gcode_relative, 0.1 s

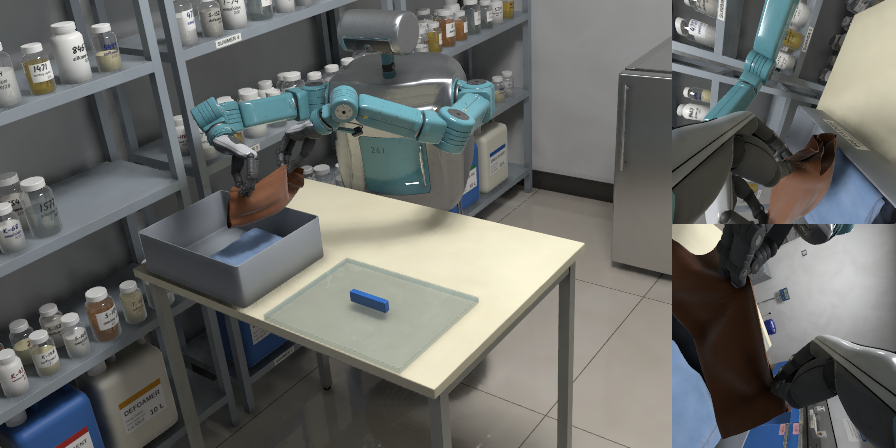R 714 -202 235, 53 9 -85, 21 95 23, 0, tips 18 45 122, 20 57 126, 5 50 123. L 571 -143 234, 42 -34 -84, 42 89 -15, 0, tips 14 -44 122, 18 -57 125, 4 -54 125. Base. Camera 2209 646 953, -83 -35 -44, -33 94 -12

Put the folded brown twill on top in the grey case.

T1 G91 G1 X2.3 Y-4.3 Z-0.7 A0.0 B0.0 C0.0 S0.2
T2 G91 G1 X2.8 Y-3.6 Z-0.1
